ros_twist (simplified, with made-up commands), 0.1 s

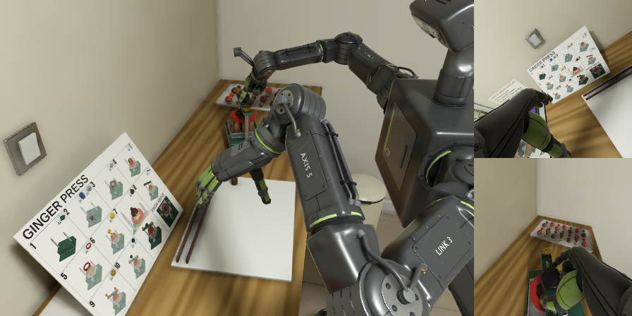R 498 -531 213, 47 -10 -88, -22 -98 0, 39, tips 14 10 124, 15 84 126, 7 44 70, -10 41 62, -22 40 56. L 449 195 307, 0 0 -100, -100 0 0, 96, tips 15 12 123, 21 -106 124, 4 -106 125, -13 -107 122, -28 -104 102. Base. Camera 385 726 736, 9 -84 -54, -99 -11 -1

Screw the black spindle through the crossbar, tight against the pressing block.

right_twist: {linear: {x: 0.000, y: 0.000, z: 0.000}, angular: {x: 0.00, y: 0.00, z: 0.00}}
right_gripper: {position: 0.037}
right_thumb: {thumb_x: 0.000, thumb_y: 0.000, thumb_z: 0.000}
right_index: {index_x: 0.000, index_y: 0.000, index_z: 0.000}
right_middle: {middle_x: 0.000, middle_y: -0.005, middle_z: 0.010}
right_ring: {ring_x: 0.001, ring_y: 0.004, ring_z: 0.018}
right_little: {little_x: 0.000, little_y: 0.000, little_z: 0.000}
left_twist: {linear: {x: 0.000, y: 0.000, z: 0.000}, angular: {x: 0.00, y: 0.00, z: 0.00}}
left_gripper: {position: 0.096}
left_thumb: {thumb_x: 0.000, thumb_y: 0.000, thumb_z: 0.000}
left_index: {index_x: 0.000, index_y: 0.000, index_z: 0.000}
left_middle: {middle_x: 0.000, middle_y: 0.000, middle_z: 0.000}
left_ring: {ring_x: 0.000, ring_y: 0.000, ring_z: 0.000}
left_little: {little_x: 0.000, little_y: 0.000, little_z: 0.000}
cmd_vel: {linear: {x: 0.000, y: 0.000}, angular: {z: 0.00}}
